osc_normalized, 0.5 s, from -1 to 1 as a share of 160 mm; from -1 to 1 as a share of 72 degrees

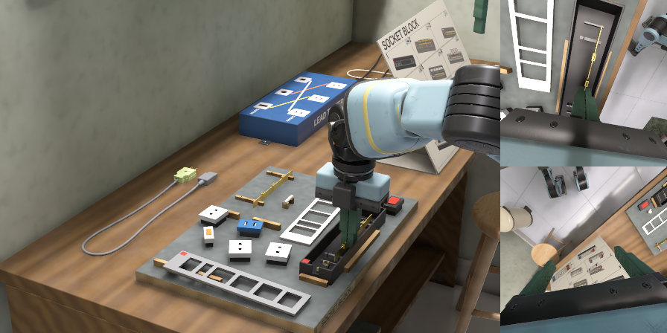R 428 61 324, 0 0 -100, 0 100 0, 110. L 312 496 44, 1 0 -100, -87 -49 -1, 0. Base. Camera -617 1253 733, 77 -47 -42, -52 -85 0

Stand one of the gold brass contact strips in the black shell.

[0.000, 0.000, 0.000, 0.000, 0.000, 0.000, -1.00, -0.001, 0.000, -0.050, 0.000, 0.000, 0.000, 1.00, 0.000, 0.000, 0.000]
